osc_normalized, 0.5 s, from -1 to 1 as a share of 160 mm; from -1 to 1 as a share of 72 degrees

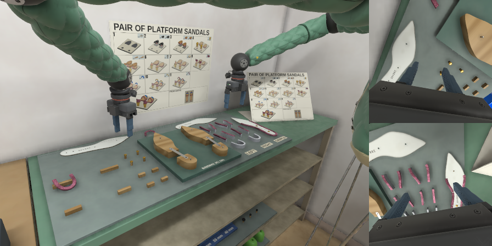R 673 -345 133, 0 0 -100, -19 -98 0, 110. L 845 204 92, -1 -1 -100, -99 -16 1, 60. Camera 172 621 441, 61 -70 -37, -74 -67 4

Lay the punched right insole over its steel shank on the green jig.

[0.000, 0.000, 0.000, 0.000, 0.000, 0.000, -1.00, 0.550, 0.554, -0.049, 0.001, -0.001, -0.309, -0.09]
